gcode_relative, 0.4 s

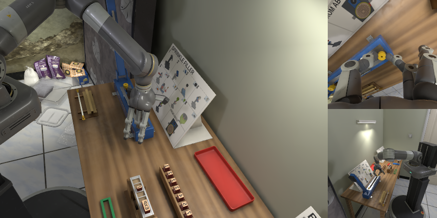R 437 -292 99, 0 0 -100, -98 -18 0, 19, tips 0 -24 175, 30 103 173, 0 18 177, -30 104 173. Base. Camera -217 -700 868, 67 32 -67, 48 -88 6

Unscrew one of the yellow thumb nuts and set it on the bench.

G91 G1 X0.8 Y0.2 Z-5.2 A0.1 B-0.1 C-15.7 S23.7
M100 (thumb) 0.0 -14.2 3.9
M100 (index) 0.0 1.3 0.1
M100 (middle) 0.0 18.2 6.6
M100 (ring) 0.0 1.4 -0.4
